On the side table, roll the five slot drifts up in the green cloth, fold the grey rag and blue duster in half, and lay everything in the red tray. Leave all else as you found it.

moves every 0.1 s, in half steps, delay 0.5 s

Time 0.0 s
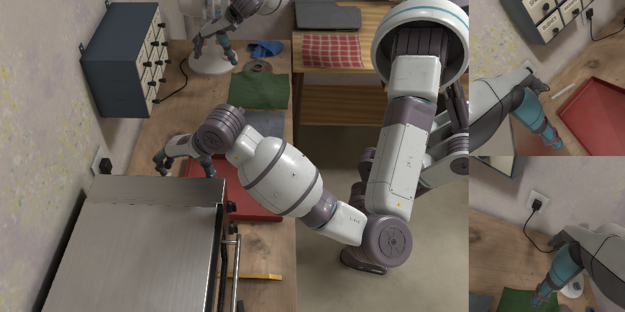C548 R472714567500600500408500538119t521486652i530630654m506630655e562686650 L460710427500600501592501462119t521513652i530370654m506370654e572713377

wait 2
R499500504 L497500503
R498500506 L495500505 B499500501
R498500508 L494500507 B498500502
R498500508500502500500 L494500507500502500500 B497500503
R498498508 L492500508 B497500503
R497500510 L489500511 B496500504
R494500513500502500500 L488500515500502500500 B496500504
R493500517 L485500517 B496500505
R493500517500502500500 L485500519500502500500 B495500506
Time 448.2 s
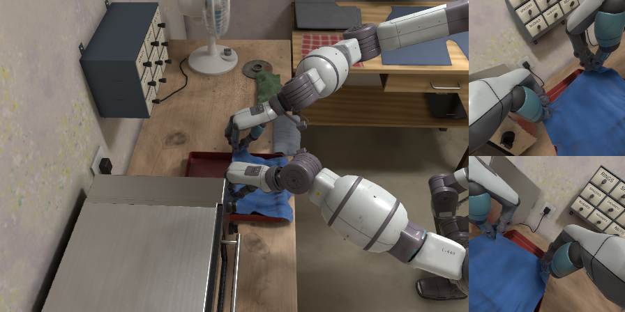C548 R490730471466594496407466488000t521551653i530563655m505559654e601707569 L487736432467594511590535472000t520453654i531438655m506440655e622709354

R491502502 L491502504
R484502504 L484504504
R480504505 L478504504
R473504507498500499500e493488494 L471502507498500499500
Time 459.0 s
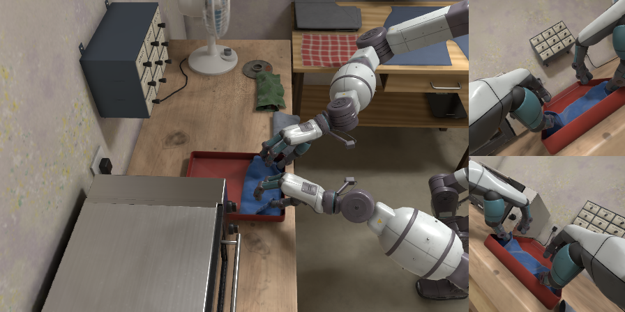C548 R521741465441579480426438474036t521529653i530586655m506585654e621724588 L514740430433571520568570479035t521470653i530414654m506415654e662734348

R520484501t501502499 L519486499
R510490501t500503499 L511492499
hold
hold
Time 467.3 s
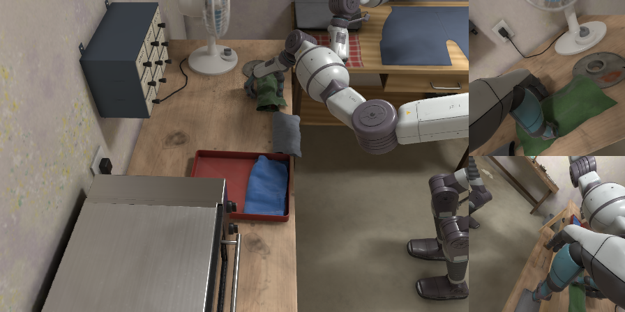C548 R578738570479598503491501400110t521493653i530623655m505623654e682670654 L519753567499600500600501491079t521491653i530393654m505393654e585697453

Lt501491500i500508500m500507500
L504500501t500489500i500510500m500510500
Lt500489500i500511500m500511500
L504502499t500490500i500511500m500511500
Lt500491500i500511500m500511500
L502502499t500500499i500508500m500507500
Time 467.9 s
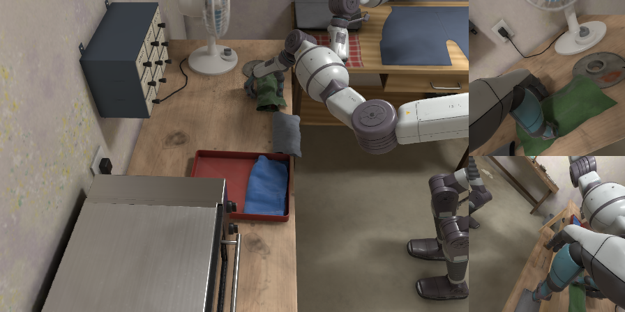C548 R578738570479598503491501400110t521493653i530623655m505623654e682670654 L519753567500600500600500491074t521489653i530395654m506394654e585697453

Lt500495499i500504499m500502499
Lt501488499i500506499m500503499
Lt501484498i500508498m500504498
hold
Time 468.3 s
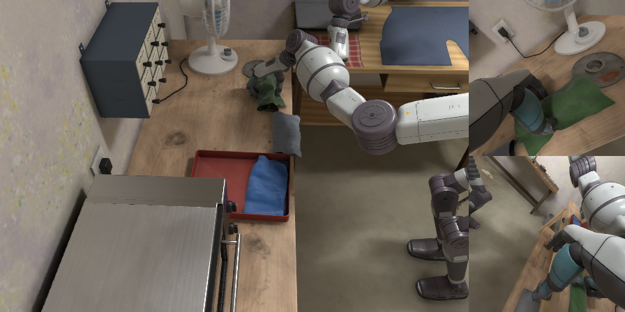C548 R578738570479598503491501400110t521493653i530623655m505623654e682670654 L520753567500600500600500491054t521480654i530406655m505406655e585697453

hold
hold
hold
hold
R500512500
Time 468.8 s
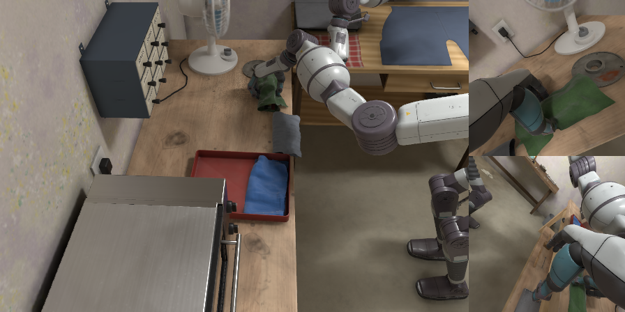C548 R578738570479598503491501400110t521493653i530623655m505623654e682670654 L520753567500600500600500491053t522481653i530408654m505408654e585697453

R502526499
R504542499
R504552499
R504558499
R507558498498498499500
R505546497
R502532499
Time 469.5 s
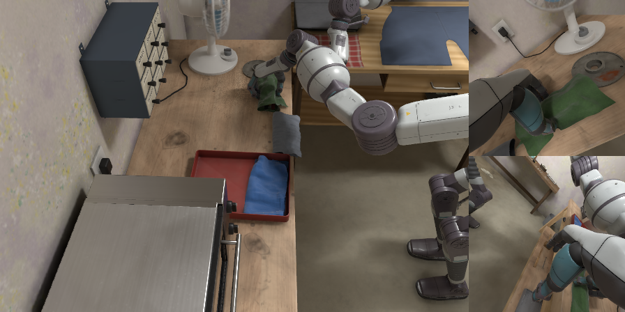C548 R578743570479598503491501400110t521493653i530623655m505623654e682672654 L520753567500600500600500491053t522481653i530408654m505408654e585697453

R500516500
hold
hold
hold
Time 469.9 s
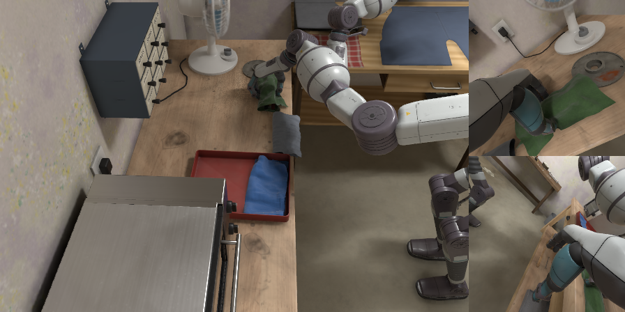C548 R580755570480598501492500400110t521493653i530623655m505623654e682676653 L520753567500600500600500491053t522481653i530408654m505408654e585697453

L502502501499502498500
L506502502499506498500
L510502501501512498500
L515502500500516500500
L519502499500520500500
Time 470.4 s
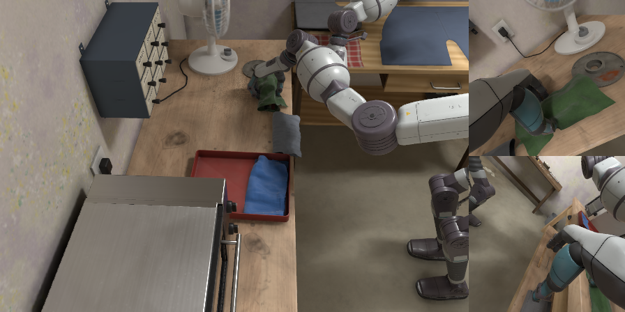C548 R580757570479598502491500400110t521493653i530623655m505623654e681676653 L520753567500600500600500491053t522481653i530408654m505408654e585697453

L525502499501524498500
L525502499501528498500
L524502496501530498500
L524502496501530498500
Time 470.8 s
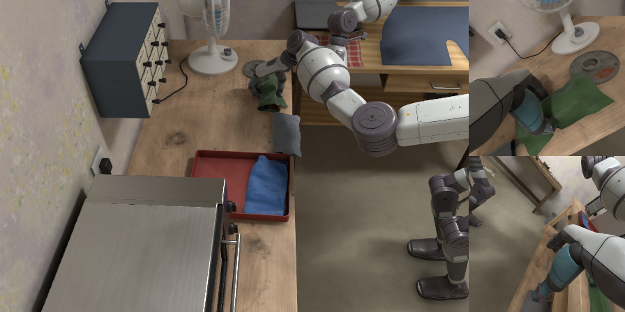C548 R580757570479598502491500400110t521493653i530623655m505623654e681676653 L522753567500600500599500484052t522480653i530408654m505408654e585698451

L524502494501532498500
L524502494501532498500
L521502491501532498500
L519502491501534496500
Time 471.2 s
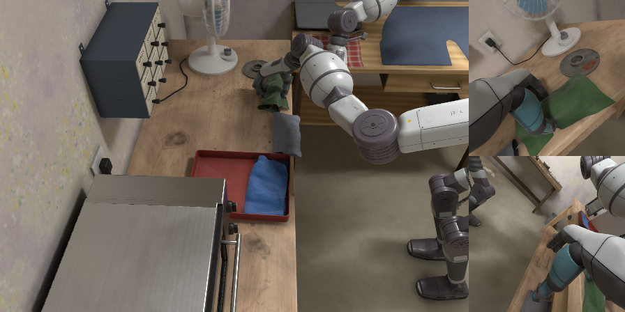C548 R580757570479598502491500400110t521493653i530623655m505623654e681676653 L526753566500600500594500465052t522480653i530408654m505408654e584699444

L516502488501534496500
L513502489501534498500
L509502490501532498500
L506502491499532498500
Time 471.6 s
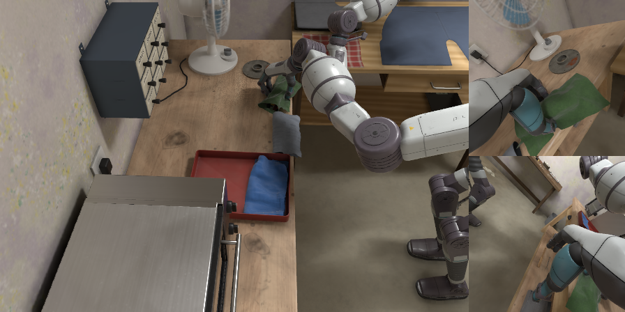C548 R580757570479598501491500400110t521493653i530623655m505623654e681676653 L531753565500600500583500445052t522480653i530408654m505408654e584699437

L506502493499530498500
L504502493501528498500
L502502494501526498500
L501502496501522498500
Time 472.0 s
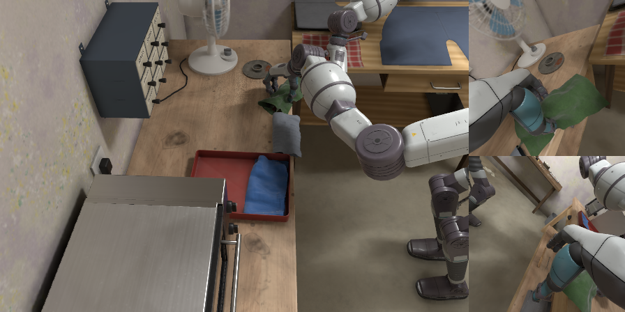C548 R580757570479598502491500400110t521493653i530623655m505623654e681676653 L534753563500600500567500426052t522480653i530408654m505408654e584699431

L501502496499518498500
L501502498499512498500
hold
hold
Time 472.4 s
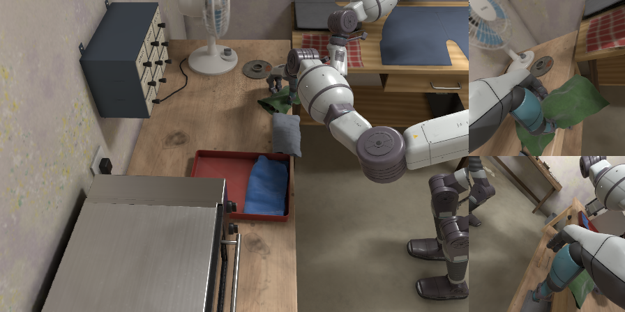C548 R580757570479598502491500400110t521493653i530623655m505623654e681676653 L535753561500600500550500414052t522480653i530408654m505408654e583698428

hold
L500502500500502500500
L502502501499506502500
L502502499499512502500
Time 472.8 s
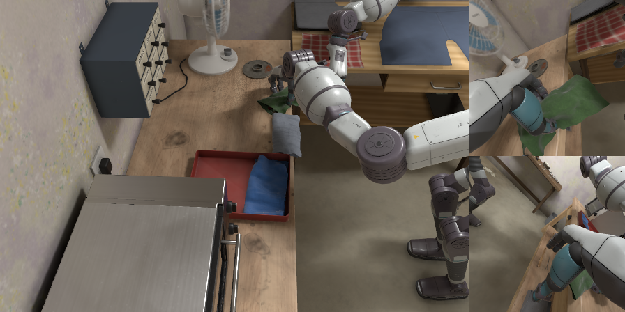C548 R580757570479598502491500400110t521493653i530623655m505623654e681676653 L535753561501600500542500409052t522480653i530408654m505408654e583698428

L502502499498518499500
L501502498499524498500
L500502500499530498500
L499502498500532500500
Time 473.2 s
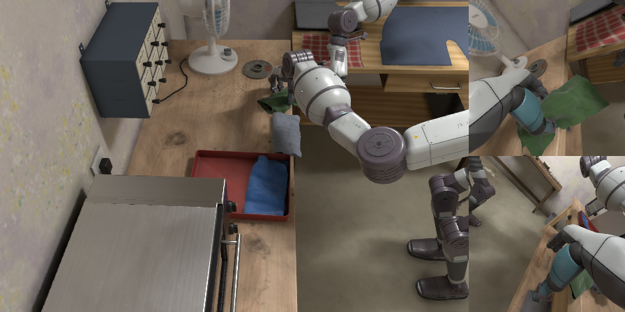C548 R580757570479598502491500400110t521493653i530623655m505623654e681676653 L535753561500600500540500409052t522480653i530408654m505408654e583698428

L499500498500532500500
L500502500500532500500
L499502502498530499500
L500500500499526498500
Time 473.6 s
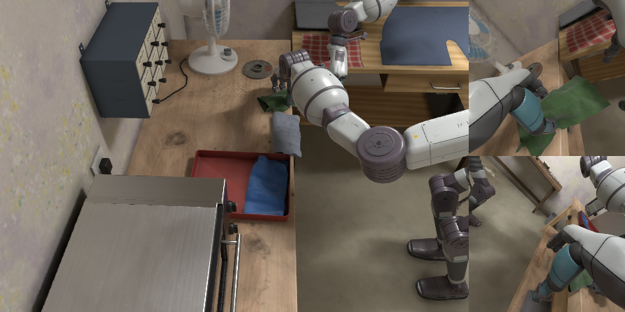C548 R580757570479598502491500400110t521493653i530623655m505623654e681676653 L535753561500600500524500403052t522480653i530408654m505408654e583698429

L500502500499520498500
L500502500500512500500
L500502500500506500500
hold
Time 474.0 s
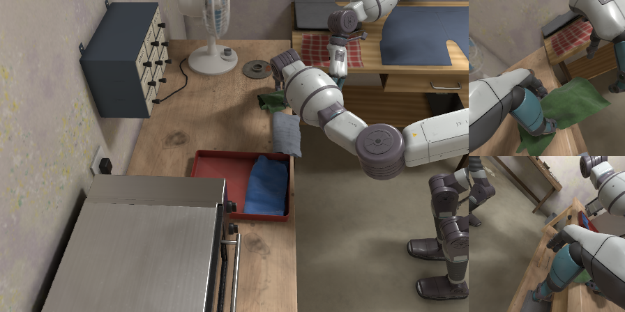C548 R580757570479598502491500400110t521493653i530623655m505623654e681676653 L535753561499600500502500400052t522480653i530408654m505408654e583698433

hold
hold
hold
hold
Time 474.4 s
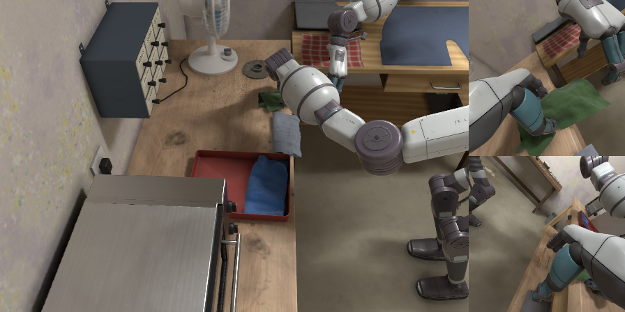C548 R580757570479598502491500400110t521493653i530623655m505623654e681676653 L535753560500600500491500400052t522480653i530408654m505408654e583698435

R498502493t500496500i500503500m500504500
R494502486499500502500
R490502475501500502500
R486502467501500504500
R481502457501500504500e468512489
R475502454500502506500e464510488
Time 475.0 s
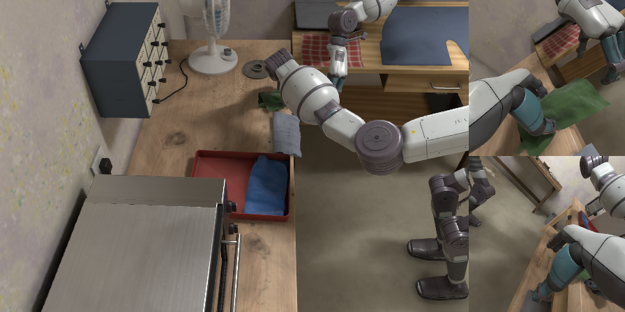C548 R579757569479598502491500400112t521492653i530625655m505624654e681676653 L535753560500600500491500400052t522480653i530408654m505408654e583698435

R466502458e461518485
R458504470499500504500e459522483
R448502484
R443502495501500502500
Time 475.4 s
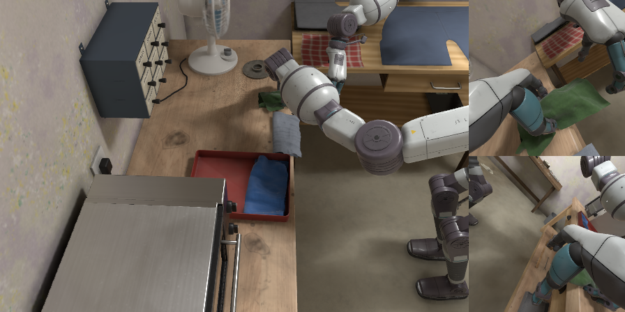C548 R576757563477597502491500400117t521489653i530627655m505627654e677679651 L535753560500600500491500400052t522480653i530408654m505408654e583698435

R444502501501500502500
R445502504
R455500504499500502500
R468500502
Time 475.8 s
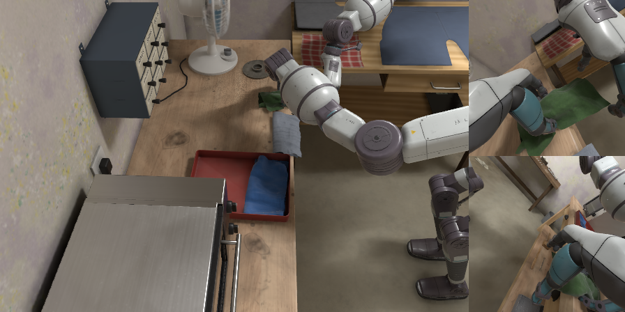C548 R568758556474597502491500400117t521489653i530627655m505627654e668683648 L535753560500600500491500400052t522480653i530408654m505408654e583698435

R483500502
hold
hold
hold
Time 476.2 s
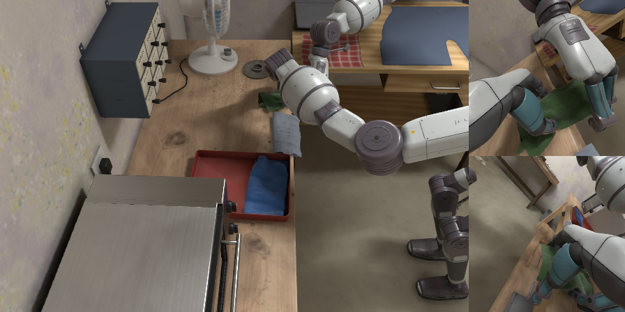C548 R557758557474596502491500400117t521489653i530627655m505627654e661686644 L535753560500600500491500400052t522480653i530408654m505408654e583698435

R498500499499500502500
R494500500
R489500501
R487500501
R487500501
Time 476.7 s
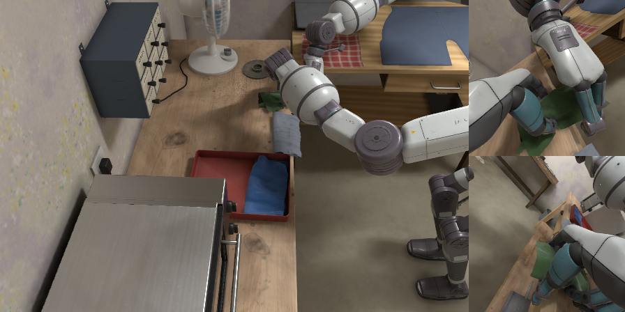C548 R554758557473596502491500400117t521489653i530627655m505627654e660687644 L535753560500600500491500400052t522480653i530408654m505408654e583698435

R489500501
R491500502
hold
hold
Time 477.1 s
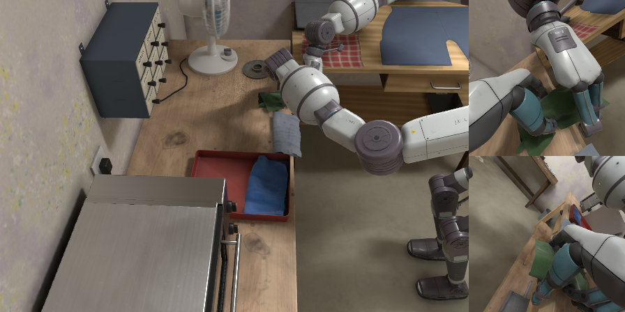C548 R552758557472596502491500400117t521489653i530627655m505627654e659687643 L535753561500600500491500400052t522480653i530408654m505408654e583698435

hold
hold
hold
R499500498502500501500t500501500i499501499m500499500
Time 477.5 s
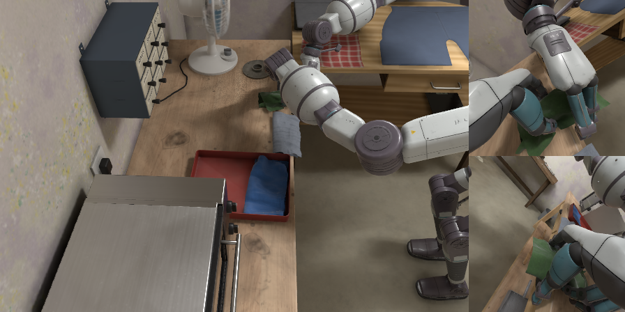C548 R551758557472596502491500400117t521489653i530627655m505627654e658688642 L535753560500600500491500400052t522480653i530408654m505408654e583698435

Rt500505501i499497500m500495500
R499500496t500508501i500494500m500492500
Rt500511500i500494499m500490500
Rt500509500i500495498m500490500
Ri500494499m500489500
Rt500503499i500493500m500489500
Rt500506499i500491500m500489500
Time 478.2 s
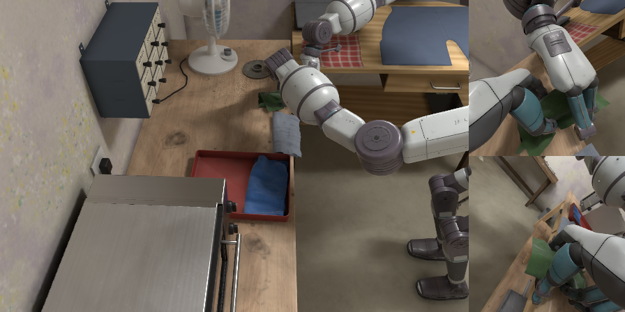C548 R551758557472596503491501400108t521493653i529621656m505622654e657688642 L535753560500600500491500400052t522480653i530408654m505408654e583698435

Rt500509500i500490500m500489500
Rt500510500i500489500m500489500
Rt500511500i500489500m500489500
Rt500510500i500489500m500489500
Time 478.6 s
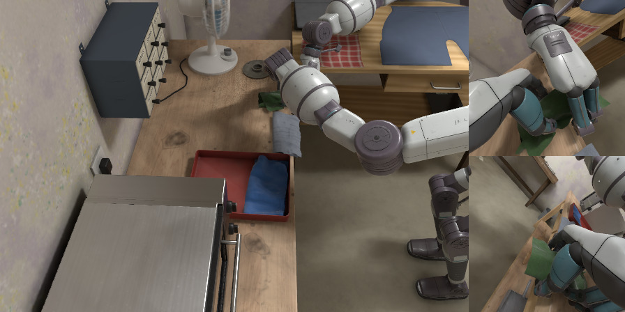C548 R551758557472596503491500400087t521503654i530612655m506609654e657688642 L535753560500600500491500400052t522480653i530408654m505408654e583698435

Rt500510500i500489500m500489500
R499500502t500510500i500489500m500487500
Rt500510500i500489500m500486499
Rt500510500i500489500m500499499
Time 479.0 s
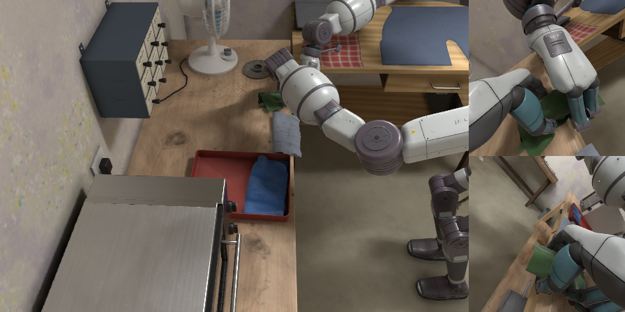C548 R551758557472596503491500400062t521514653i529599655m506595654e657688642 L535753560500600500491500400052t522480653i530408654m505408654e583698435

Rt500512500i500489500
Rt500504499i500497499m500494498
Rt501511497i500491497m500488498
Rt502518496i500487496m500486498
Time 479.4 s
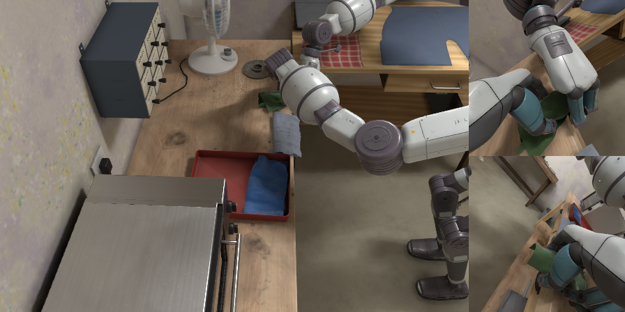C548 R551758557472596503491501400040t521525654i529585655m506585656e657688642 L535753561500600500492500400052t522480653i530408654m505408654e583698435

Rt502519496i500488497m501488497
hold
Ri499495499 Lm501505499
Rm500489497 L500506500500500500500
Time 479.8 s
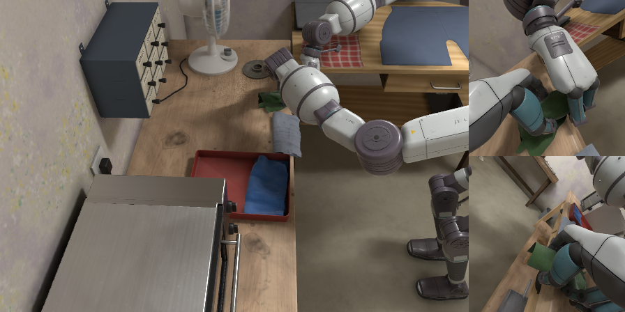C548 R551758557472596503491501400034t521528654i530581655m505583655e657688642 L535753561500600500491500400052t522480653i530408654m505408654e583698435

Ri499496499
Rt501513497i500495499
Rm500489497
Rt501514497
